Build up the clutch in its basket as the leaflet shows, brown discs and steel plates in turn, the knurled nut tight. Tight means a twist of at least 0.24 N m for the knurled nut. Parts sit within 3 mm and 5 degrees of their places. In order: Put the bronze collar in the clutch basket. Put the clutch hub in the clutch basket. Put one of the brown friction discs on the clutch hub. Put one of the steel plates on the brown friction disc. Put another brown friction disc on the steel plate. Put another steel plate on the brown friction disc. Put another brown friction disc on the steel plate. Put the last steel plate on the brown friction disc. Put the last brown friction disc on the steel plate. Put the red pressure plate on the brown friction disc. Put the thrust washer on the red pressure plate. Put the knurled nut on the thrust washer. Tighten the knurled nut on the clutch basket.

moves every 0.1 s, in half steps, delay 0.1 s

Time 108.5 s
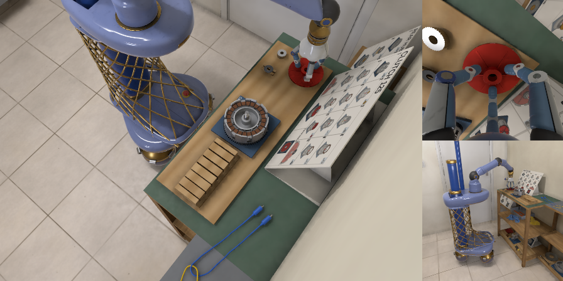C565 R569741432500600500579500439049t500468647i528516646m472516646e494648442

Rt500511500i490494500m510494500
Rt500505498i494496498m506496498
Rt500511495i487492493m514492493
Rt500518490i479488487m522487486
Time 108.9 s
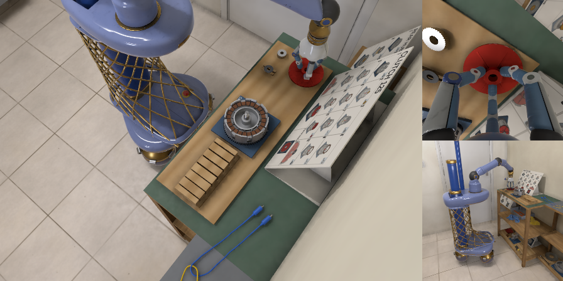C565 R568741432500600500579500439032t500476646i520512646m479512646e494648442

R500486500t500519491i478488487m523487486
R500460500
R491440494
R480430481
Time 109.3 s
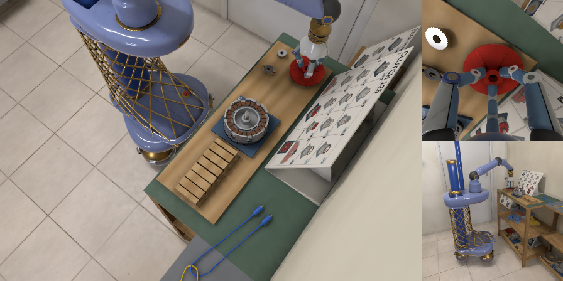C565 R568736432500600500579500439028t500478645i519511645m481511645e492643442

R465434463
R446448447
R436460438
R433464435e446464467
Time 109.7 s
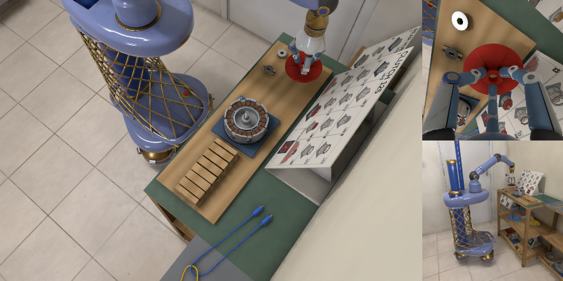C565 R561724424501600499580499439028t500478645i519511645m481511645e485635439

R431466433
R429470433
R429474433502500502500
R429480433
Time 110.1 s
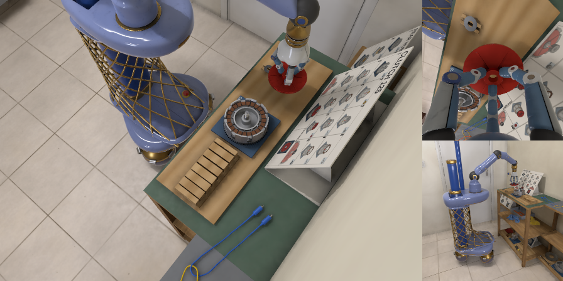C565 R546717409501600499580499439028t500478645i519511645m481511645e472627433

R432484431
R430490431m522486487
R431494433500502500500
R431498435
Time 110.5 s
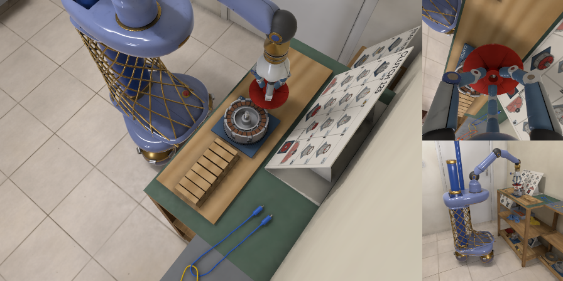C565 R528714392500600500579500439028t500478645i519511645m481511645e460622428

R439498443
R454500457
R473500475
hold
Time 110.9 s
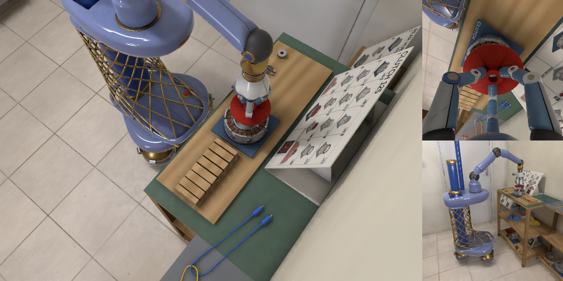C565 R517714382501600500579499439028t500478645i519511645m481511645e455622425

R498498500
hold
hold
R500498500
Re495504493
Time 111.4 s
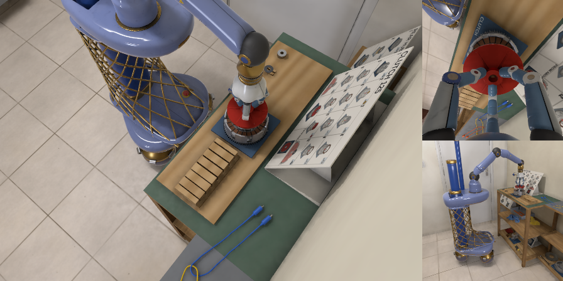C565 R516714380500600500579500439028t500478645i519511645m481511645e454622425

hold
hold
R502508502500492500500
R501520506500488500500i478489488m521485487
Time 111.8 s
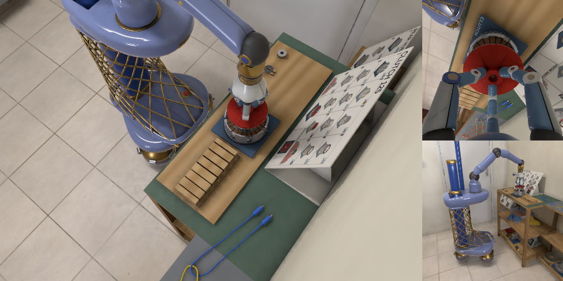C565 R516714380500600500579500439028t500478645i519511645m481511645e454622424

R499524506500492500500
R500524502500494500500
R500530500
R500536500
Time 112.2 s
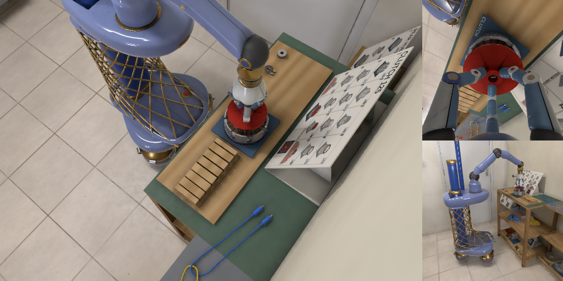C565 R516720381500600500583500445028t500478645i518512645m480510645e455624422

R500536500m523487487
R500530502
R500516500
R500504500i480487488m524488486
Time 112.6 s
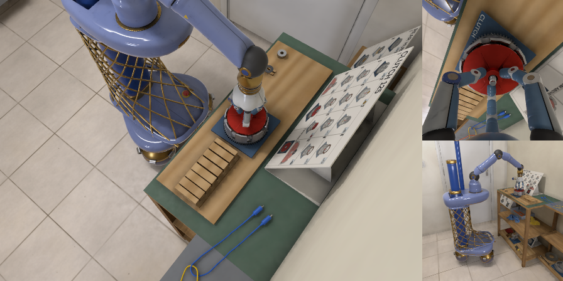C565 R516727381500600500583500445028t500478645i518512645m479509645e456627421

hold
hold
Rt500509496i489493495m513494494
R500498500t500501500i499500500m500499500
Rt500499500i501501500m499500500
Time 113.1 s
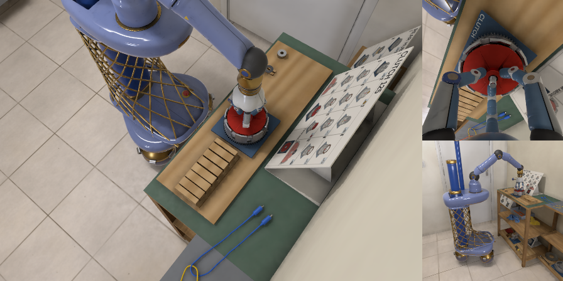C565 R516727381500600500583500445028t500478645i518512645m480510645e456627421

R500494500t500499500i501501500m499500500
R500476500t500498500i501501500m499500500
R500458500t500498500i502501500m498501500
R500454500t500496500i504502500m497502500
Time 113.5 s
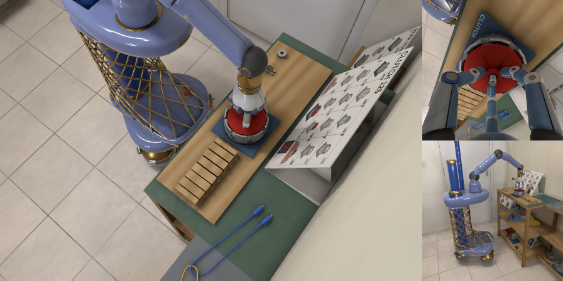C565 R516725381500600500583500445033t500476646i520513645m477511646e455626421

R500462500t500495500i505502500m497503500
R500478500i504501501m497503501
Rt500497501i503501501m498503501
Ri502500501
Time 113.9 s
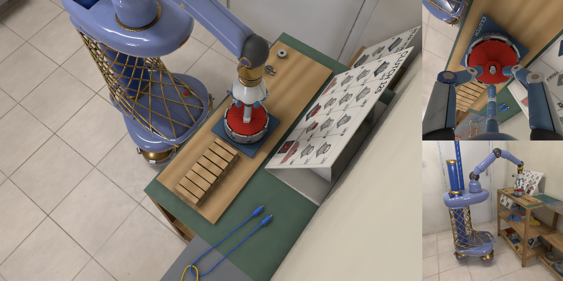C565 R516717381500600500583500445043t500471646i525515646m474514646e454623424

hold
Rt500499500i501500500
Rt500492502i507504502m493504502
Rt500477504i521512504m479512504
Rt500462503i535520503m465521503
Rt500458498i537521498m463522498
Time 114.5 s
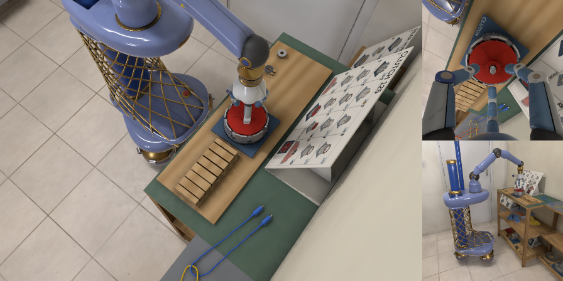C565 R516717381500600500583500445062t500461649i533519649m467519649e454623424

Rt500472496i527515496
Rt500485496
Ri505503498m495503498
hold
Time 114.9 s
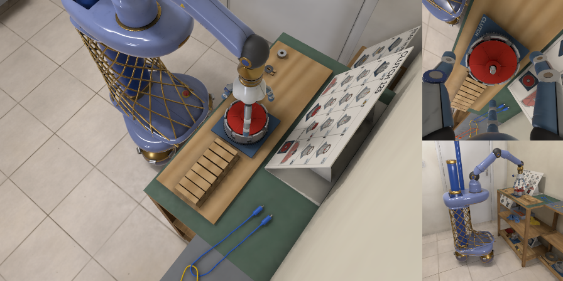C565 R516717381500600500583500445142t500420647i570540647m431540648e454623424

hold
R511502525500510500500t500507500i498499500m502499500
R521504552500518500500t500513500i493496500m507496500
R528504568500522500500t500512500i490494500m510494500
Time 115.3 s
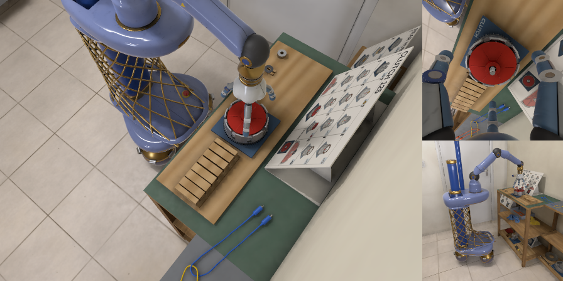C565 R517718383500600500581500442142t500419647i570540647m430541647e455622425

R532504575500526500500t500509500i490495500m509495500
R534506577500528500500t500506500i491495500m509495500
R533506579500528500500t500505500i491495500m509495500
R532506577500528498500t500504500i491494500m509495500
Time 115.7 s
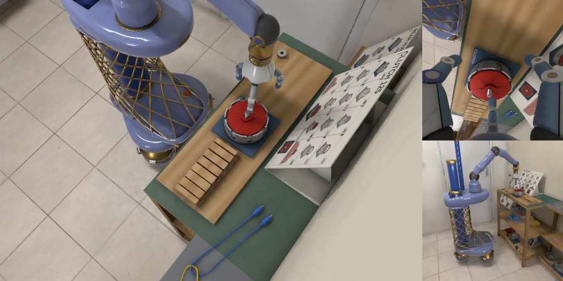C565 R524719400500600500569500427119t500433647i558534647m441534647e460618432

R533506579500528498500t500505500i491494500m509495500e519492527
R534506577500528500500t500507500i491495500m509495500
R534508577502528500500t500508500i490495500m509495500
R531518573500524498500t500508499i490495499m509495499
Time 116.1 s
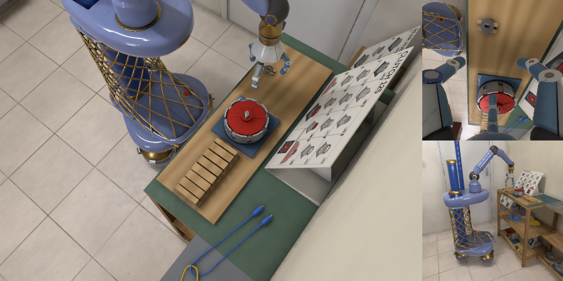C565 R531720417500600499551500414098t500440647i548527647m452528647e465616439

R527532563500518500500t500508499i490494495m510494496
R518546547500512500500t500508500i490494491m510494492
R513556532t500508501i490494488m510494489
R509552523t500510495i490494490m510494489
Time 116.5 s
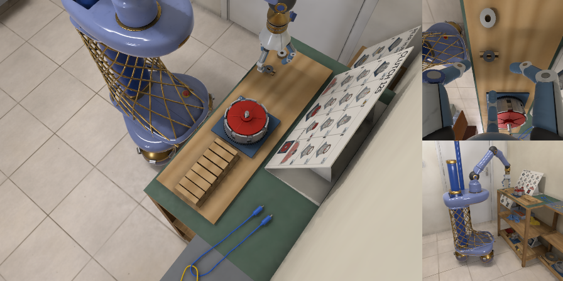C565 R537728431500600500537500407072t500450646i535520642m464521643e472618444

R507542516t500512491i491495494m510494493
R503524507t500512488i497498498m503498497
R500508502t500512490i497498499m502499499
Rt500509494m502499499
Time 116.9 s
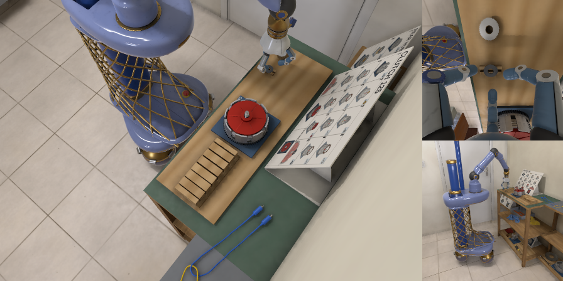C565 R538737435500600500537500407046t500464638i524514633m475514633e477622444

Rt500504501i496498498m505497498
Rt500503502i487493493m514492493
Rt500495502i500500501m501500500
Rt500499498i503502502m497502502
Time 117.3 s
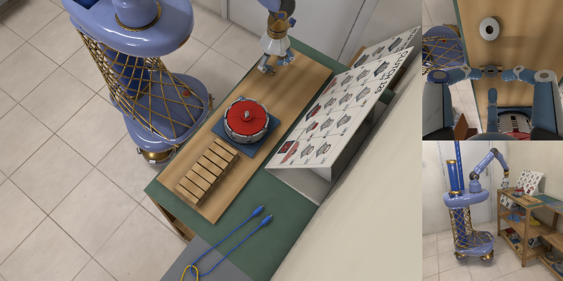C565 R538737435500600500537500407034t500472635i520512631m480512631e477622444

Rt500502498i506503504m494503504
Rt500504498i503502501m497502502
hold
R498502500
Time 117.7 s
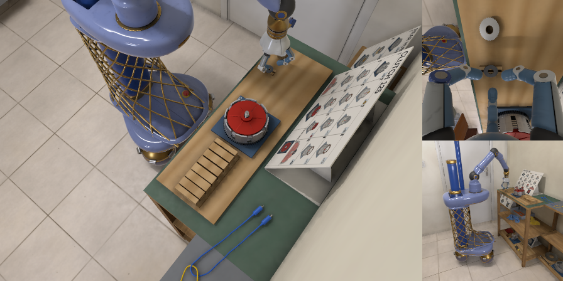C565 R538737435500600500537500407036t500473633i522513633m478513633e476622444

R496520501m499500500
R492536500
R494540501
R498532502
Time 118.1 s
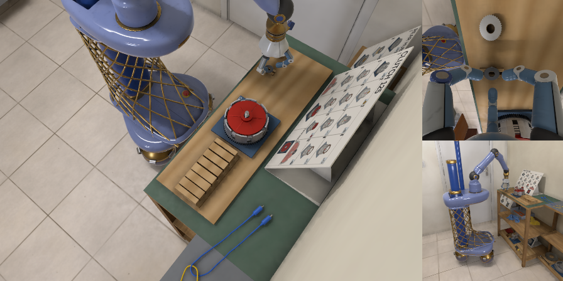C565 R537742435500600500537500407037t500474633i523513633m477513633e479625443

R498518500
hold
hold
Rt500505501i496497501m505497500
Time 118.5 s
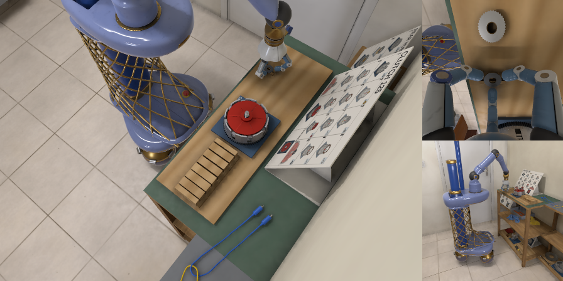C565 R537745435500600500537500407037t500474632i523513632m477513633e480626443

Rt500510501i492495501
Rt500504501i495497501
Rt500502500i496498500m505497499
Rt500501498i495497497m506497497
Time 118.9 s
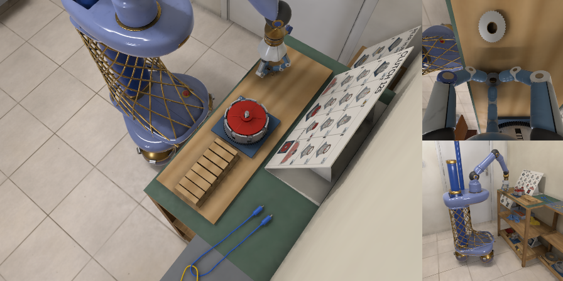C565 R537745435500600500537500407026t500480633i518510633m481510633e479626443

Rt500501498
R500498500m505498497
R500486500
R500468500
R498450500t500503498i494498497
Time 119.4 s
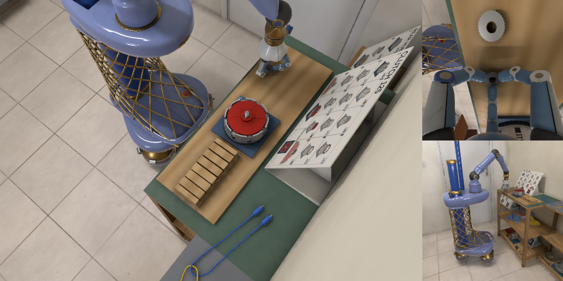C565 R537743435500600500537500407026t500479632i518510632m482510632e478624444

R497436497i494497497m506497497
R496426491t500504498i493497496m506497496
R490434473i492496496m507496496e465476492
R478454444t500505497i492496495m508496495e466488478
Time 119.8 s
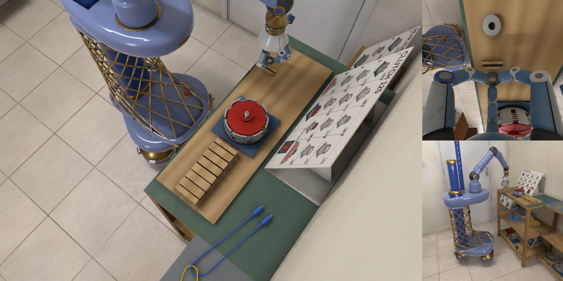C565 R536728433500600499537499407025t500479632i518510632m482510632e471617445

R471474422t500506497i491495494m509495495
R468486415m509495494
R465494412t500507496i490494493m510494493
R465496410i489494493m511494493
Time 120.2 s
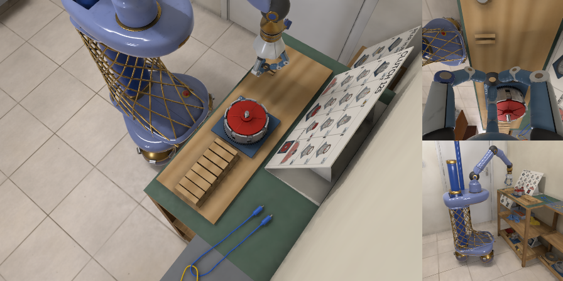C565 R531723419500600500537500407025t500479632i518510632m482510632e466617440

R465496412
R465494412t500508495i488493491m512493492
R467494412500502500500
R467496419t500510494i486492490m513492491
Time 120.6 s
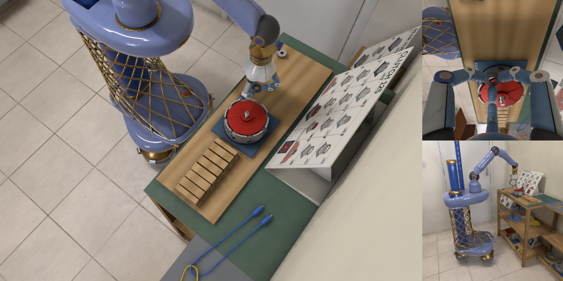C565 R523722399500600500537500407025t500479632i518509632m482510632e461619433

R471496430
R479496446i485491489m515491490
R489498469
R494498488t500512493i484490488m516491489
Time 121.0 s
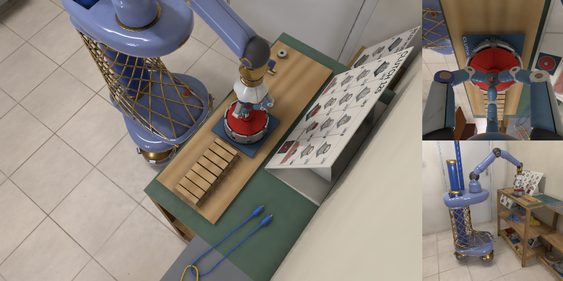C565 R517721383500600500537500407025t500479632i518509632m482510632e459623426

hold
R500500500t500513492i483490487m517490487
Ri482489486
Rt500514491m518489486
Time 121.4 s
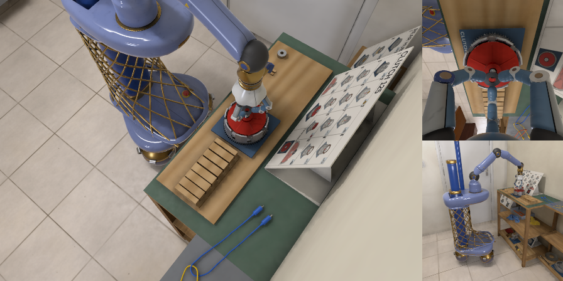C565 R516721381500600500536500407025t500479632i518509632m482510633e458623426

Ri481489485
Rt500515490i481488484m519489485
Ri480488484m520488484
hold
Rt500516489i479488483
R500504500
R500514500
R500520500
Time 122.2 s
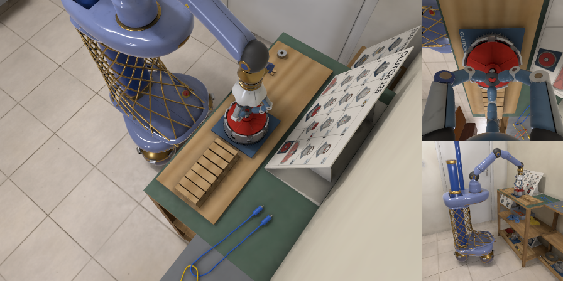C565 R516722381500600500536500407025t500479632i517509632m482509633e458623426

R500522500
R500520500i480487484
R500518500t500512492i485489488m516491488e500510490
R500514500t500511493i486490490m515492490e498508489
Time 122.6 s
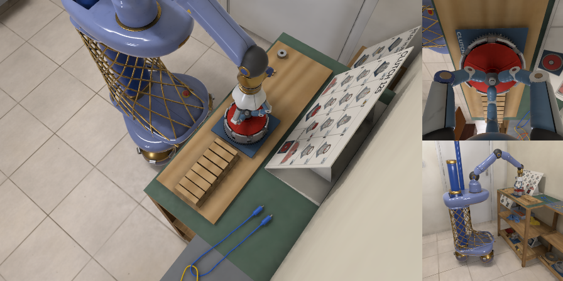C565 R516726381500600500536500407025t500479632i517509632m481509633e459625425

R500508500
hold
Rt500513492i484490487m516490488
Rt500514491i482488485m518489487
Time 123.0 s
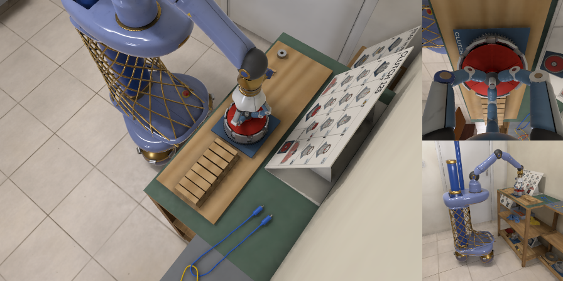C565 R516728381500600500536500407025t500479632i518509632m482510632e459626423

R500500500t500507496i490494493m510494494
Rt500499500i499500500m501500500
R500498500i501500500m499500500
Rt500498500i502501500m498501500
R500484500t500497500i503502500m498502500
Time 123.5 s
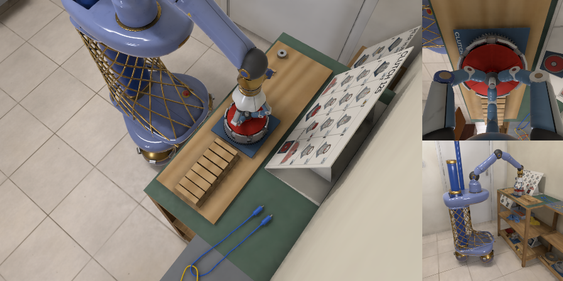C565 R516728381500600500536500407027t500478632i518509632m481510633e459626423

R500462500t500495500i505503500m496503500
R500452500t500495500i505504500m495503500
R500456500m496503500
R500470500
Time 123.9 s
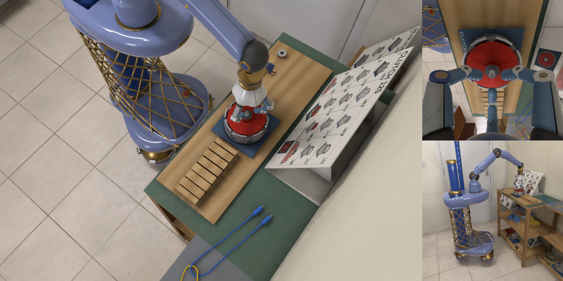C565 R516720381501600500537499407037t500473632i523512632m477512633e458623425

R500486500
hold
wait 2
Rt500494506i506504506m494503506
Rt500480513i520512514m480511514
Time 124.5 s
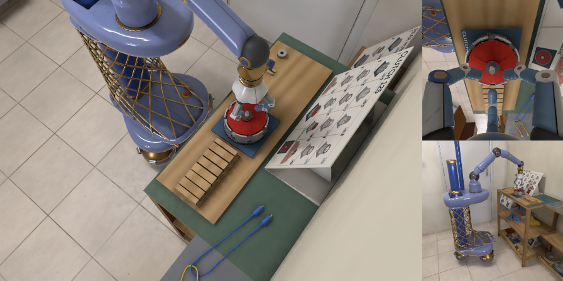C565 R516717381500600500537500407040t500472633i524514633m476514633e457622426

Rt500461515i532519515m468518515
Rt500459509i536521509m464521509
Rt500467502m475515502
Rt500482498i517510498m483510498
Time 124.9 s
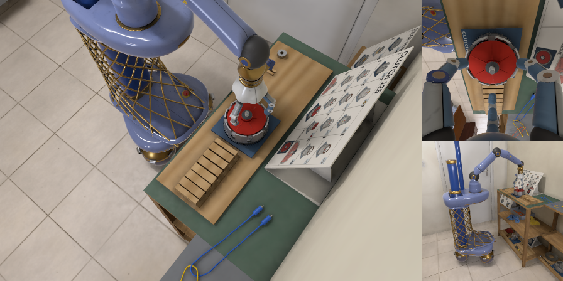C565 R516717381500600500537500407122t500431649i559534649m441534649e457622426

hold
hold
R511500523500484500500t500505499i499499499m501500499
R524502547500466500500t500511500i493496500m507496500
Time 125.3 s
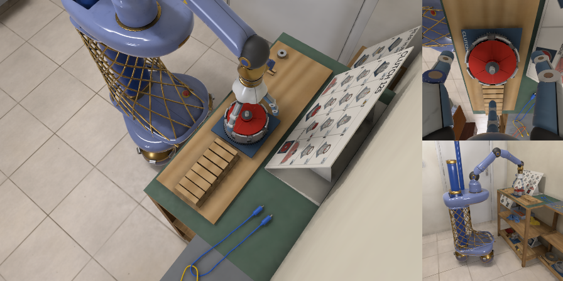C565 R516717381500600500537500407142t500419647i570541647m429541647e457622426

R531504562500456502500t500513500i491494500m510495500
R534504569502452502500t500510500i491495500m509495500
R537504574502450500500t500507499i491495499m508495499
R537504574502450498500i491495499m508495499
